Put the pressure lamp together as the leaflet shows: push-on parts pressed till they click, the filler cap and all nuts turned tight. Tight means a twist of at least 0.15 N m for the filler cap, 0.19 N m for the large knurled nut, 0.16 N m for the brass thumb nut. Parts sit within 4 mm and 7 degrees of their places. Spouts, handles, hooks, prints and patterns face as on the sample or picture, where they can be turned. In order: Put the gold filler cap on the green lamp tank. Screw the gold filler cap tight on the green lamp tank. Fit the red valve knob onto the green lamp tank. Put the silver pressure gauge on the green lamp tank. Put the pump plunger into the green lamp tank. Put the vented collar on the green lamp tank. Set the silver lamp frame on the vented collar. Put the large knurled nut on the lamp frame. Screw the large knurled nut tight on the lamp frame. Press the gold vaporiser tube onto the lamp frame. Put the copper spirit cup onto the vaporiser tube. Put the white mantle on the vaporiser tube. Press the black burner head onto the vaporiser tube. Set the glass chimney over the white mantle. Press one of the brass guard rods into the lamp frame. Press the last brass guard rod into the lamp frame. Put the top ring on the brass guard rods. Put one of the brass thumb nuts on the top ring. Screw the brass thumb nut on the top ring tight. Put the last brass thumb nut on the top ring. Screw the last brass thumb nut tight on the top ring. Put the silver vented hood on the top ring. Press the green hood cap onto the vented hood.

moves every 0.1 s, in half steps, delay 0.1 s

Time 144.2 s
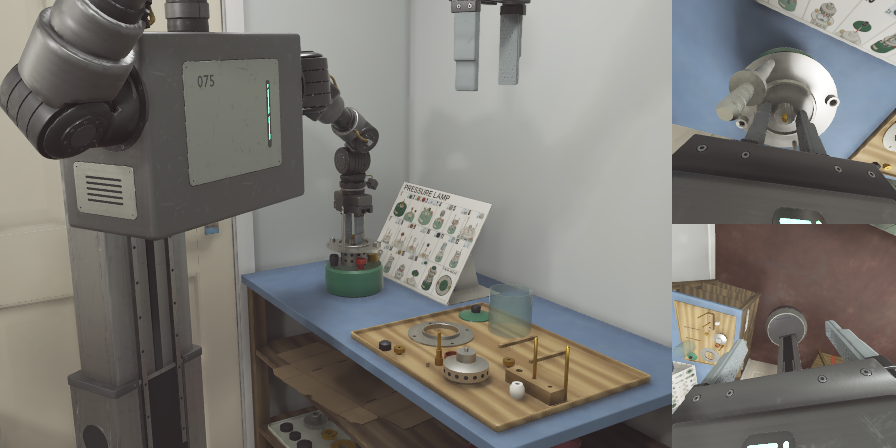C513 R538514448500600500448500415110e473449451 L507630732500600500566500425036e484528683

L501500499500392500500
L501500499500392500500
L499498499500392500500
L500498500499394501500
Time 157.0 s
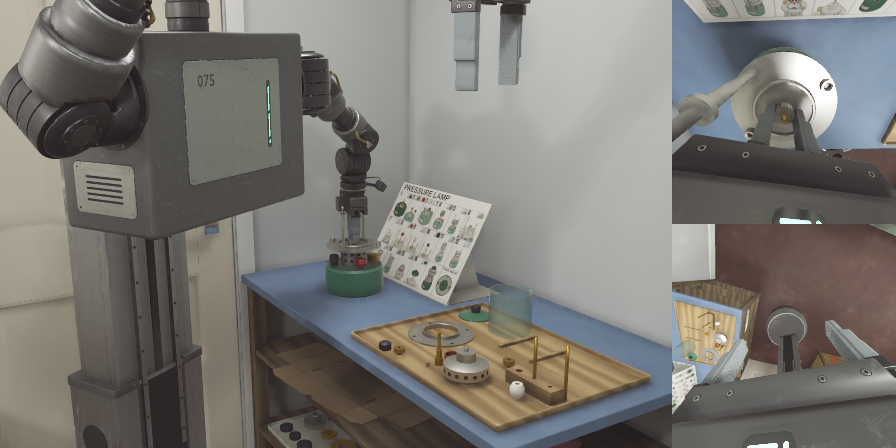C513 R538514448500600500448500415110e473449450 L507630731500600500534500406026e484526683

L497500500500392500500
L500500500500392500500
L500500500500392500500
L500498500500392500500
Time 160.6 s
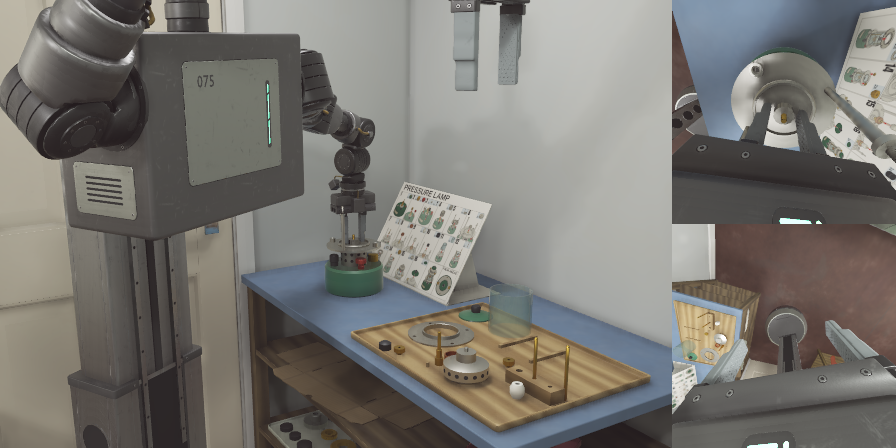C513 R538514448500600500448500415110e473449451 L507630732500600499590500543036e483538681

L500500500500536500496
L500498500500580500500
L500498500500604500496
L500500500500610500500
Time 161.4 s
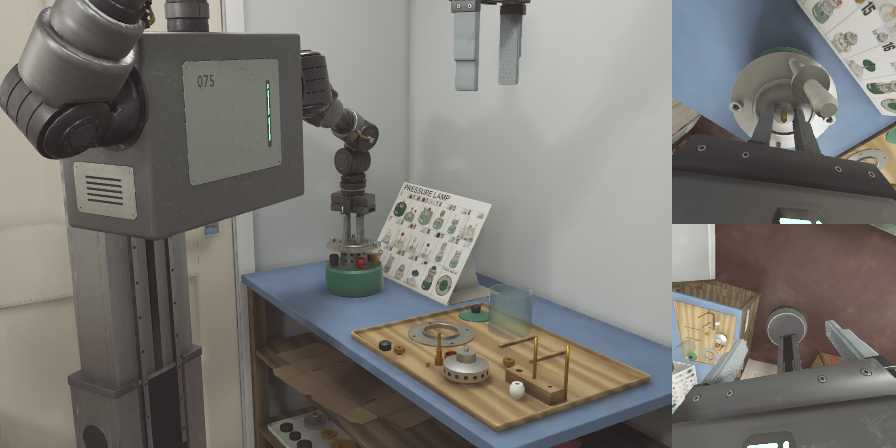C513 R538514448500600500448500415110e473449451 L507630732500600500574500433026e483531682

L500500500500608500500
L500500500500600500500
L499500499500566500500
hold
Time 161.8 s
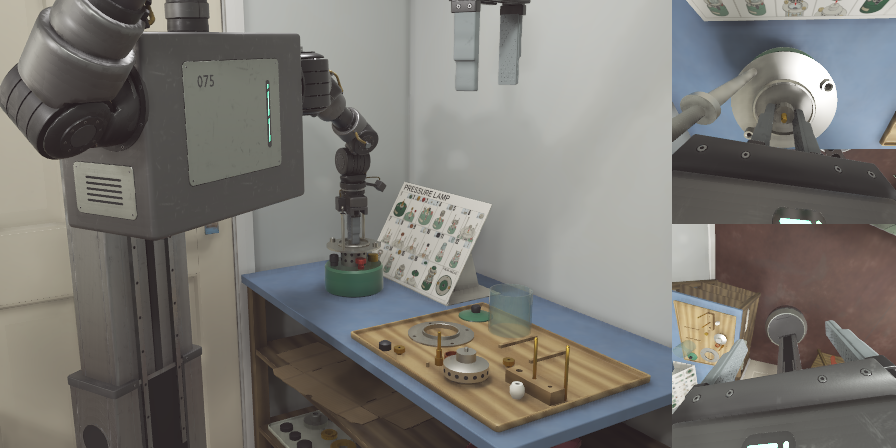C513 R538514447500600500448500415110e473449451 L507630732500600500521500402026e485526683

L499500499500504500500
hold
hold
L500500500500456500510
L500500500500414500509e490526496
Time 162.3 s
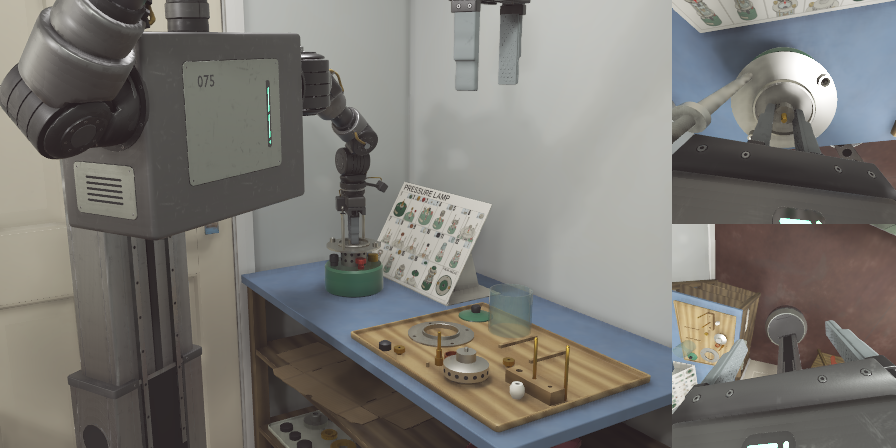C513 R538514448500600500448500415110e473449451 L507630732500600500515500401026e485525683

L500500500500394500500
L499500499500392500500
L500500500500392500500
L500500500500394500500
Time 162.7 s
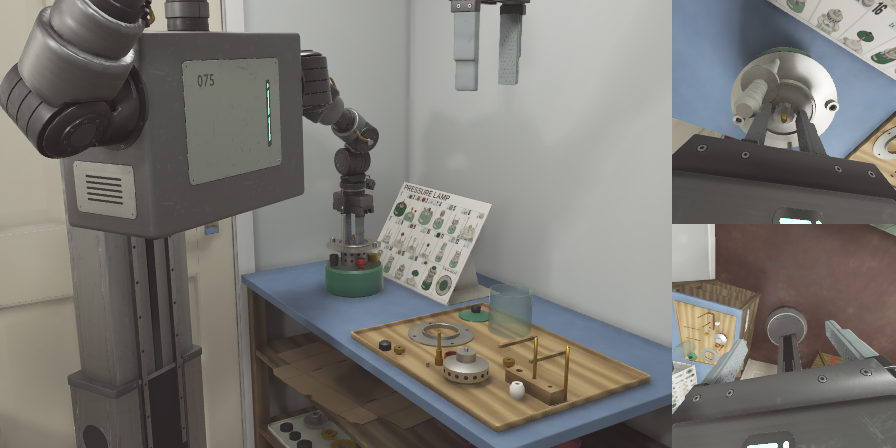C513 R538514448500600500448500415110e473449450 L507630732500600500573500432035e483530682

L500500500499394501500
L499498499499392501500
L501498499500392500500
L499500499500400500496
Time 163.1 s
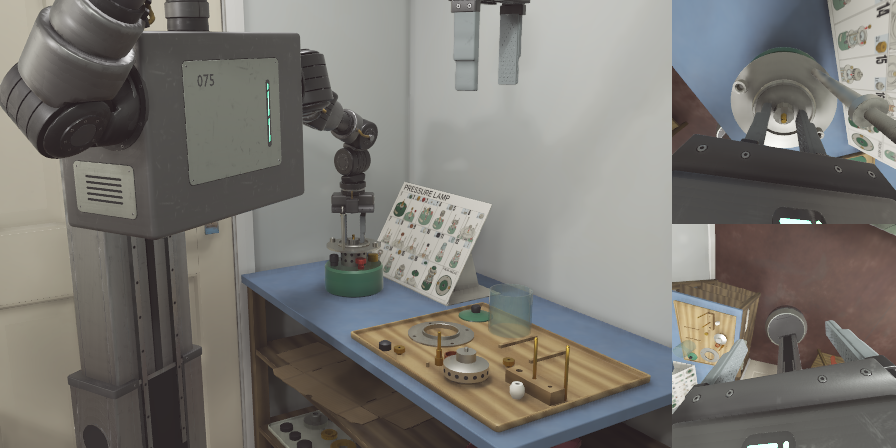C513 R538514448500600500448500415110e473449450 L507630732500600499600500501035e483535682

L499500499500434500500
L499500501500478500496
L500500500500536500500e504500501
L500500500501582501496
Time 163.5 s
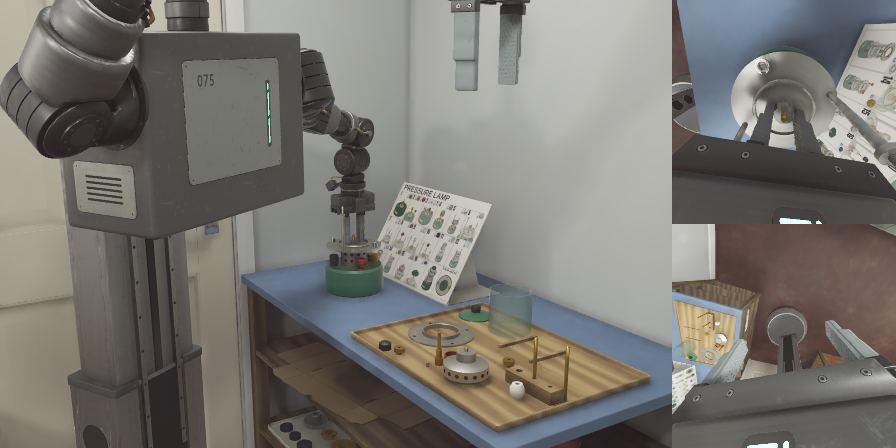C513 R538514448500600500448500415110e473449450 L507630731501600500588500547028e483538681

L500500500501604501500
L500500500500608500500
L500500500500608500500
L500500500500608500500
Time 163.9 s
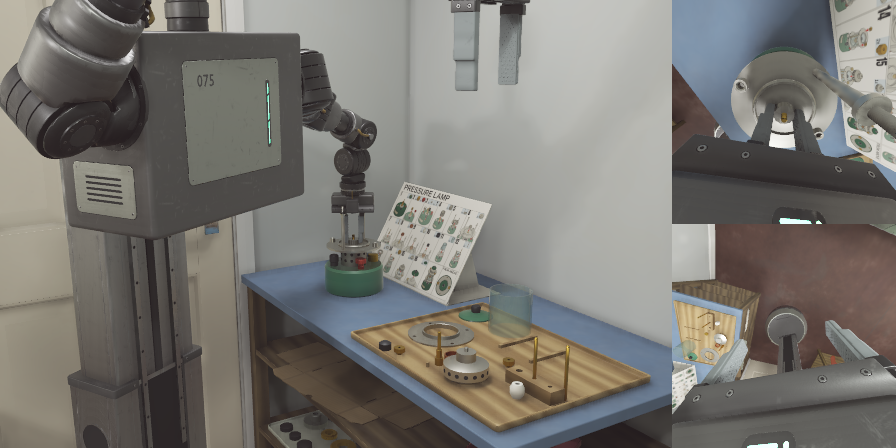C513 R538514447500600500448500415110e473449450 L507630731500600500599500484027e483535682

L500500500500608500500
L500500500500608500500e506476503
L500500500500608500500
L500500500500602500500
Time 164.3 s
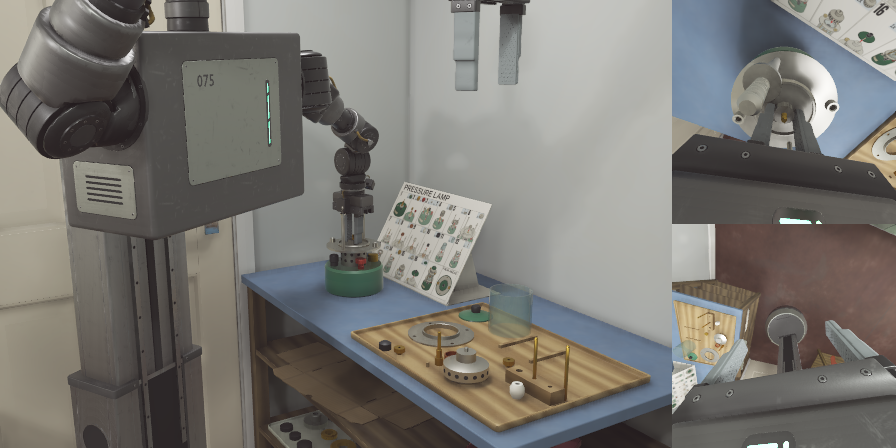C513 R538514447500600500448500415110e473449450 L507630731500600500560500420027e483529682

L500500500500566500500
L500500500500526500500
hold
hold
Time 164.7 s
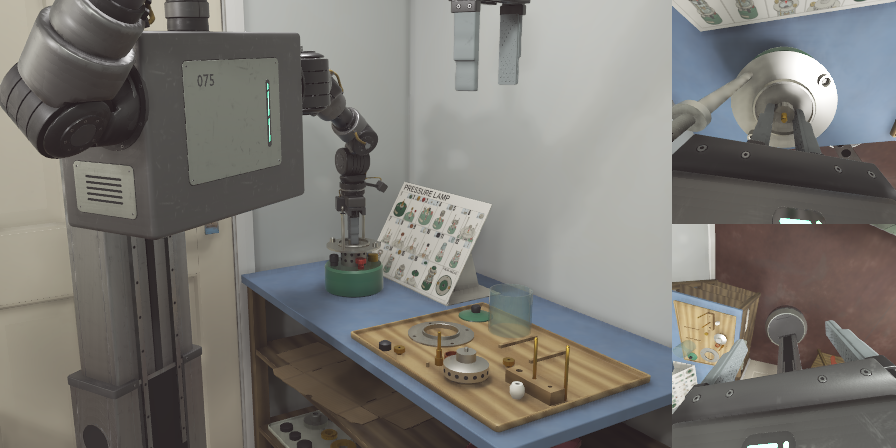C513 R538514448500600500448500415110e473449450 L507630732500600500516500401027e485525683

L500500500500456500510
L500500500500414500509
L500500500500392500500
L500500500500392500500
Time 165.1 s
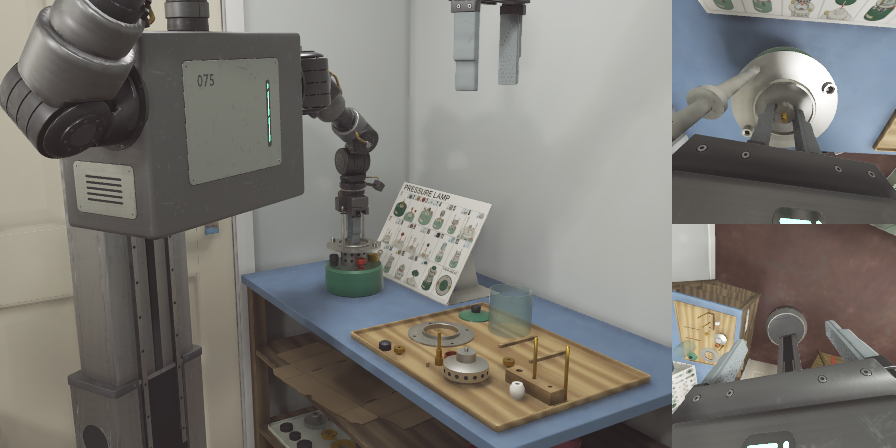C513 R538514448500600500448500415110e473449450 L507630732500600500543500410030e484527683

L500500500500392500500e493534496
L500498500500394500500
L499500499500394500500
L499500499499394501500
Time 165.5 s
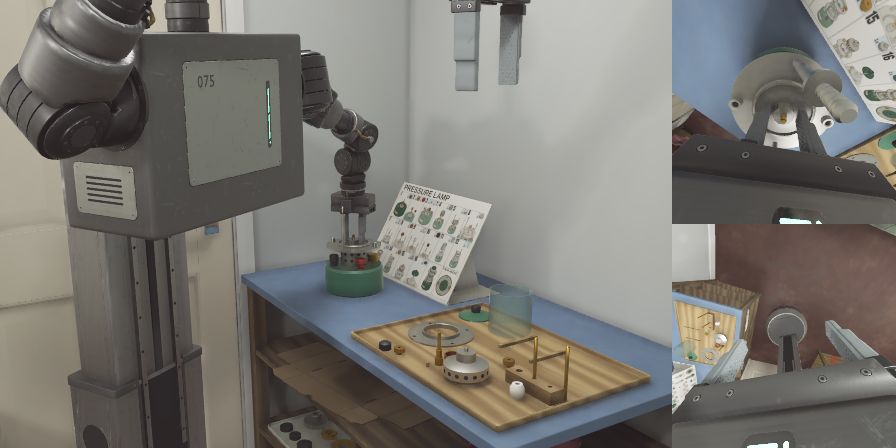C513 R538514447500600500448500415110e473449451 L507630732501600500593499464036e482534682

L499500499499392501500
L501498499500400500496
L501500499500434500500
L500500500500478500500
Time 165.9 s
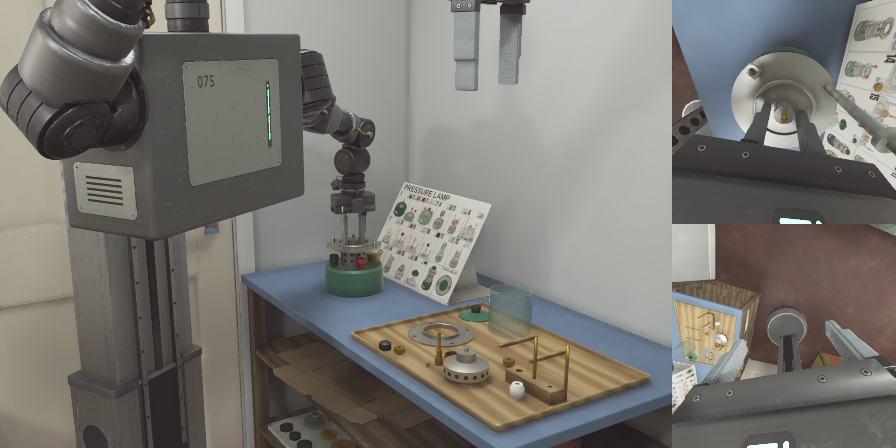C513 R538514448500600500448500415110e473449451 L507630731500600500593500537036e483538681

L500498500500536500496
L500498500500582500500
L500500500500604500496
L500500500500608500500
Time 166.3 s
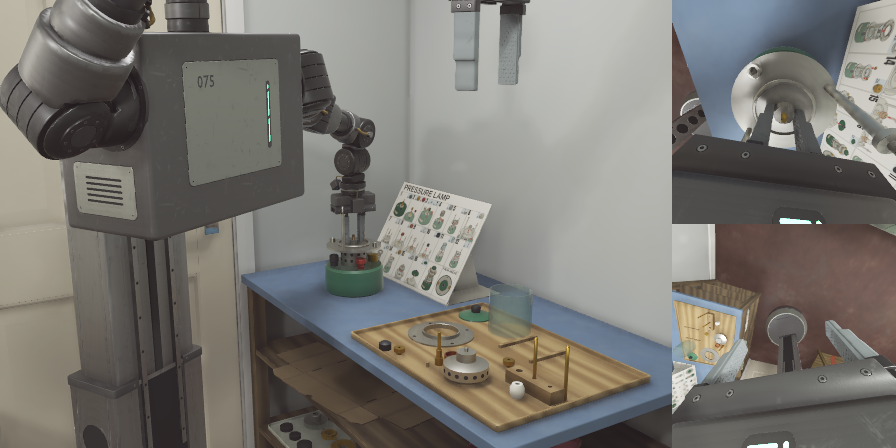C513 R538514448500600500448500415110e473449451 L507630731500600499597500522028e483537681

L500500500500608500500e500480503
L500500500501608499500
L500500500501608499496
L500500500500608500500
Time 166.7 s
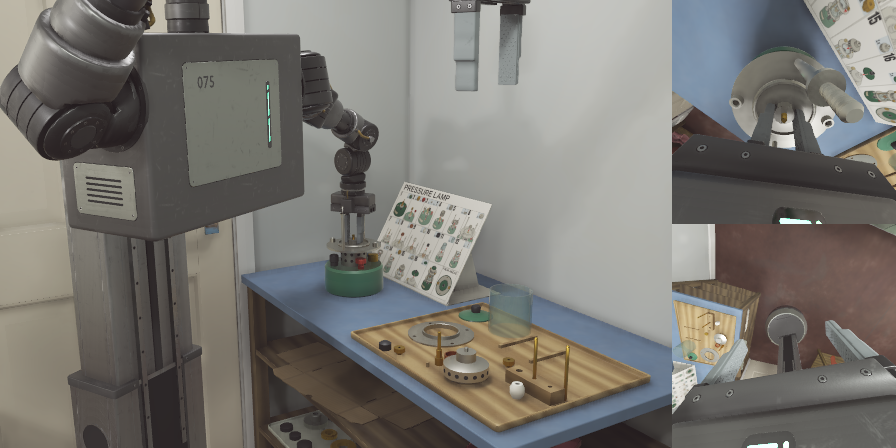C513 R538514448500600500448500415110e473449451 L507630731500600500586500449027e483532682

L500500500500610500500
L500500500500602500500
L500500500500566500500
hold
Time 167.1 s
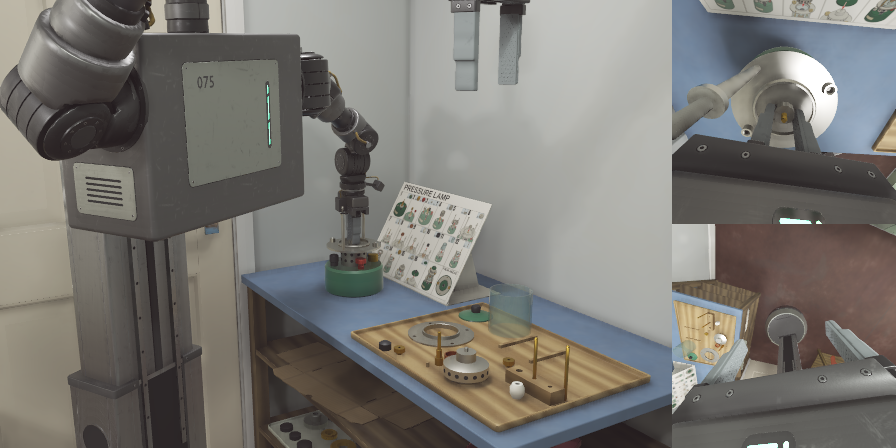C513 R538514447500600500448500415110e473449451 L507630732500600500527500404027e484526683

hold
hold
L500500500500458500510
L500500500500416500509e490526496
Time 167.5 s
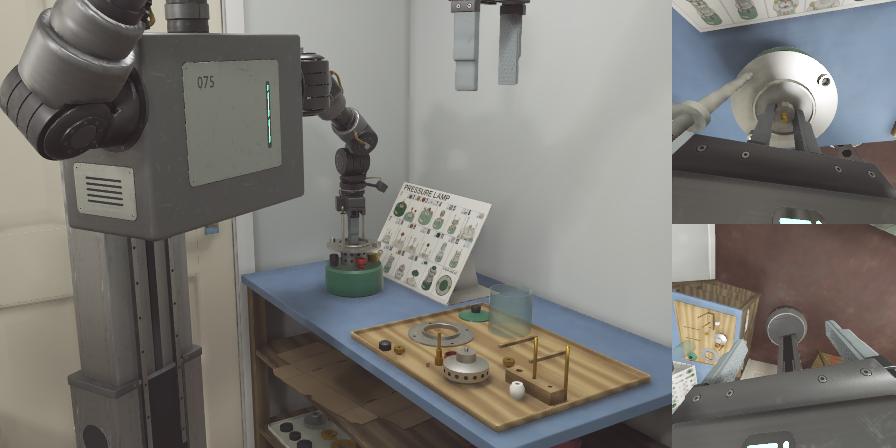C513 R538514448500600500448500415110e473449451 L507630732500600500516500401027e485525683

L500500500500392500500
L500500500500392500500
L500500500500392500500
L500498500500394500500
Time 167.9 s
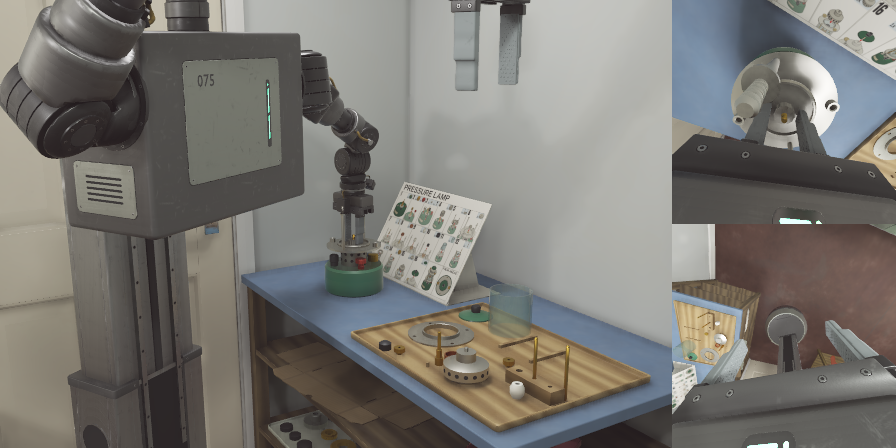C513 R538514448500600500448500415110e473449450 L507630732500600500573500432036e483531682

L499498499500392500500
L499500499499392501500
L500500500499392501500
L501500499500400500496
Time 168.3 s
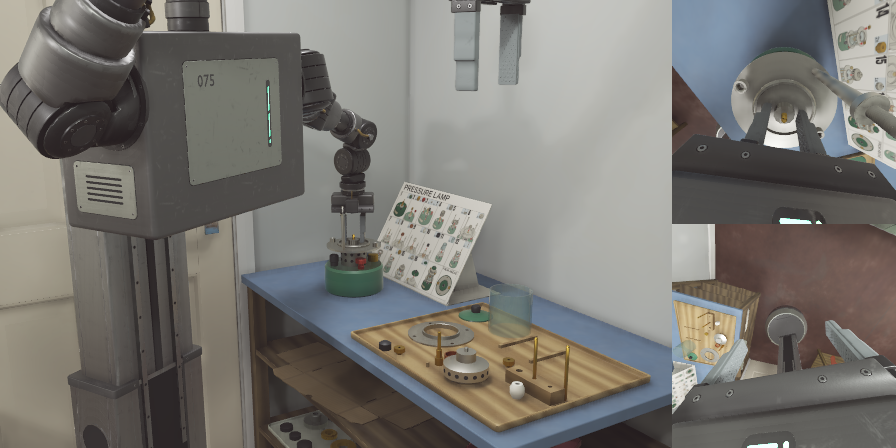C513 R538514448500600500448500415110e473449450 L507630732500600500600500502036e483535681

L500500497500434500500
L499500499500478500500
L499498501500536500496
L499498501500580500500e501490501
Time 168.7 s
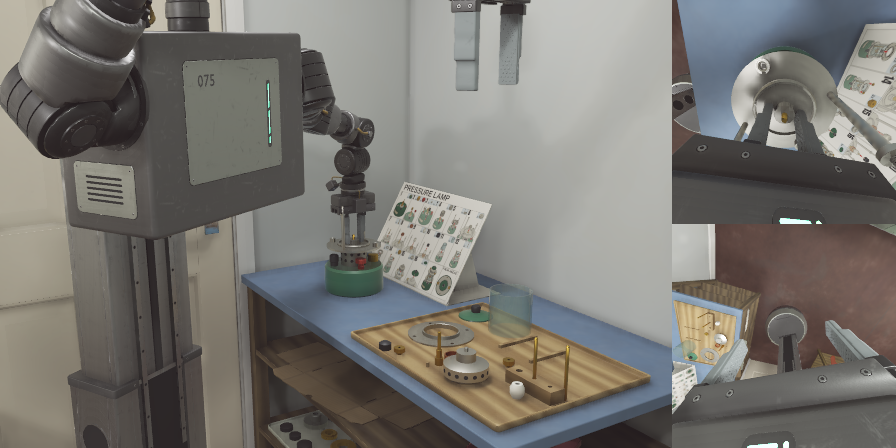C513 R538514448500600500448500415110e473449450 L507630731500600499588500547032e483538681

L500498500500604500496
L500498500500610500500
L500498500500610500496
L500498500501610499500
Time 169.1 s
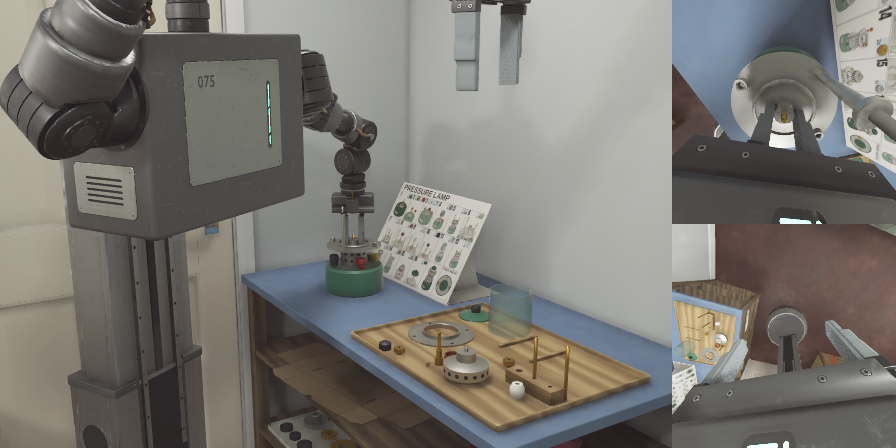C513 R538514447500600500448500415110e473449451 L507630732500600499599500485027e483535682

L500498500501608499500
L500500500501608499500
L500500500500608500500e507478501
L500500500500600500500
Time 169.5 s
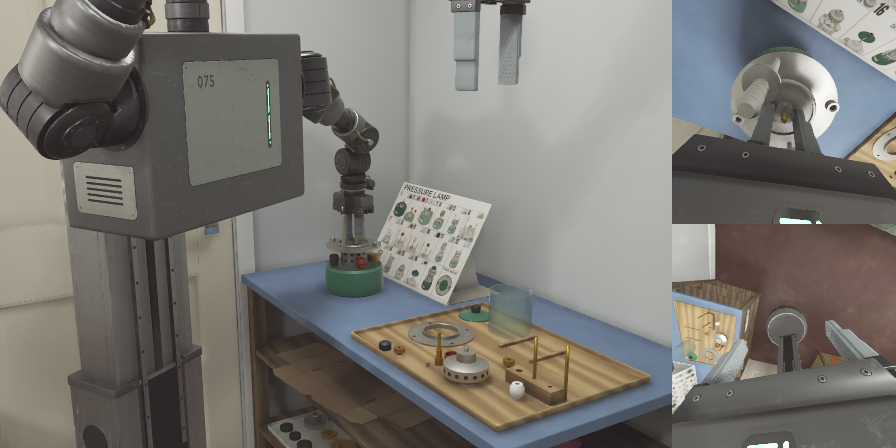C513 R538514447500600500448500415110e473449451 L507630732500600500552500415027e484528683

L500500500500566500500
L500500500500526500500
hold
hold
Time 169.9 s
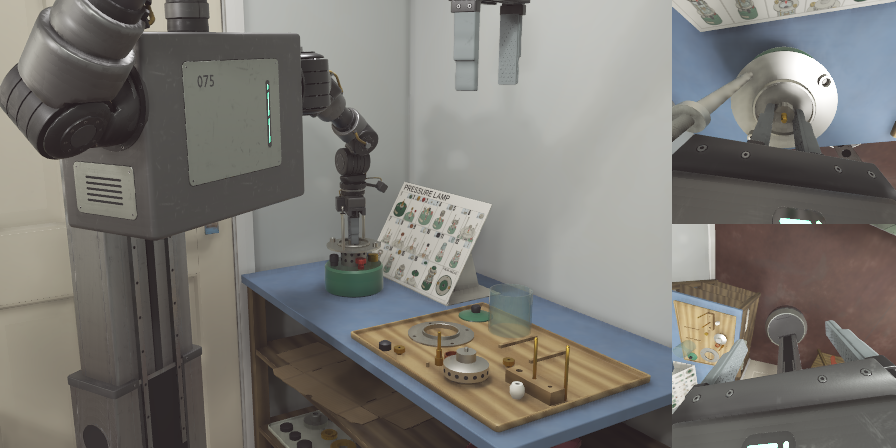C513 R538514448500600500448500415110e473449451 L507630732500600500516500401027e485526683

L500498500500458500510
L500498500500416500509
L500498500500394500500
L499498499500392500500
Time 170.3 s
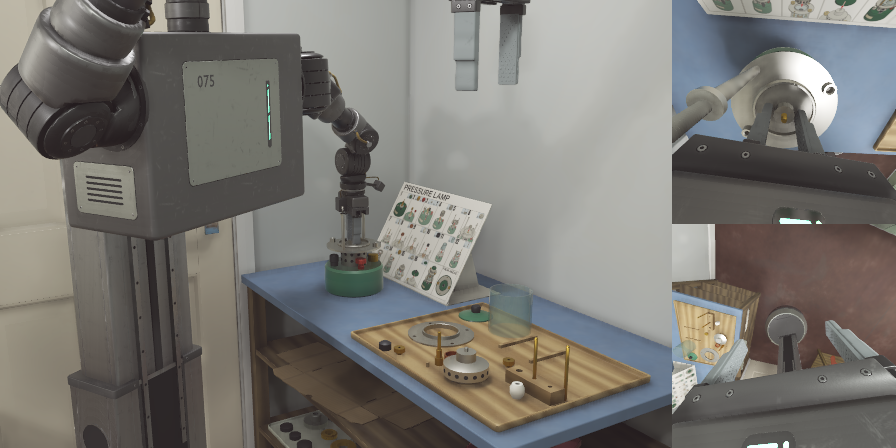C513 R538514448500600500448500415110e473449451 L507630732500600500542500409037e484528683

L499500499500392500500
L499500499500392500500
L499500499499392501500
L500498500499392501500
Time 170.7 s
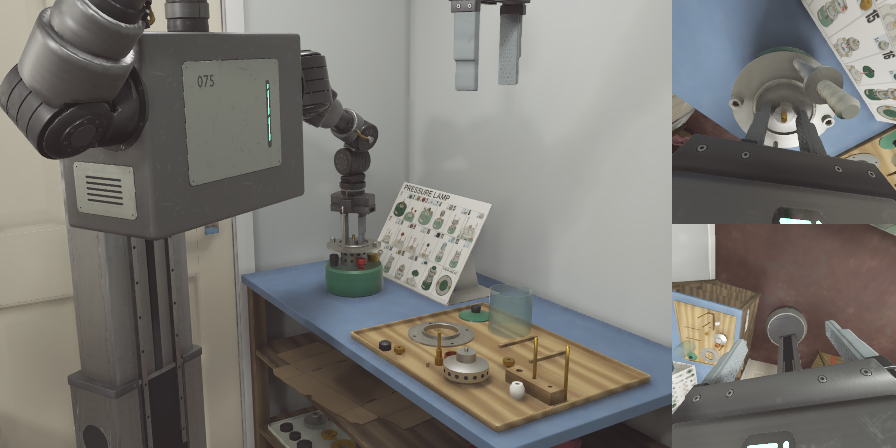C513 R538514447500600500448500415110e473449451 L507630732500600500593500464036e482533682

L503498500500394500500
L500500500500400500497
L499500499500434500496
L499500499500478500500
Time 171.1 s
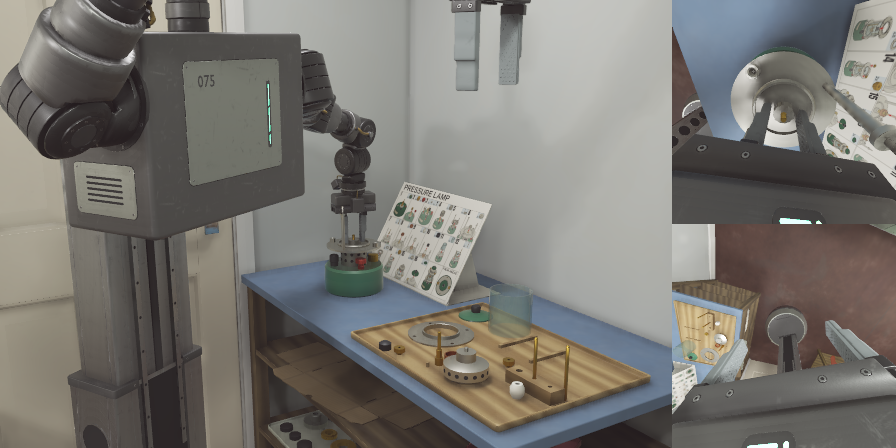C513 R538514448500600500448500415110e473449451 L507630732500600500593500537036e483538681

L499500499500536500500e500500500
L500500500500582500497
L500500500500604500500
L500500500500608500497
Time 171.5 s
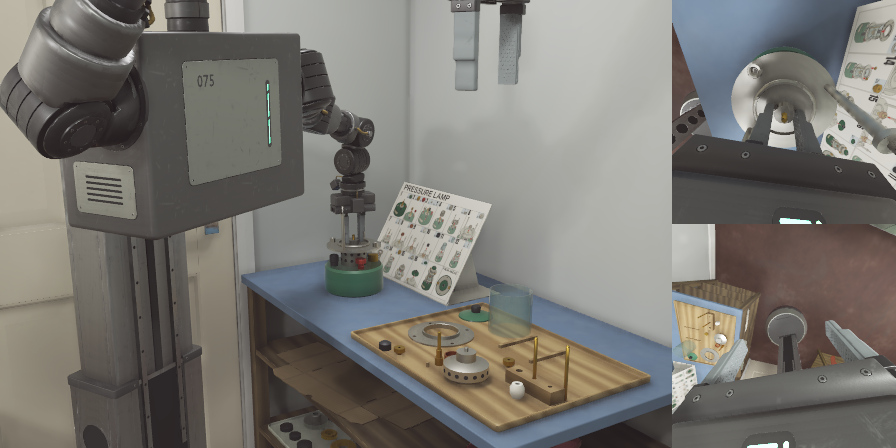C513 R538514448500600500448500415110e473449451 L507630732500600500597500522029e483538681

L500500500500608500500
L500500500500608500500
L500500500500608500500
L500500500500608500500
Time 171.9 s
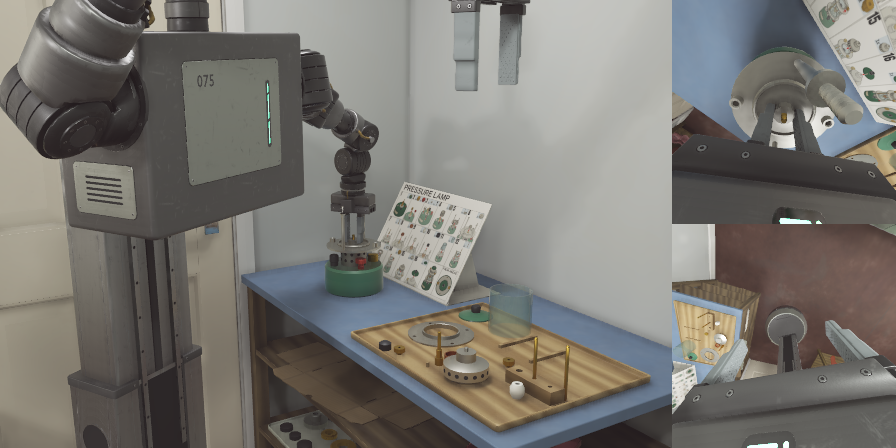C513 R538514447500600500448500415110e473449450 L507630732500600499586500448027e484532682

L500500500501608499500e499478504
L500500500501600499500
L499500499500564500500
L499500499501526501500
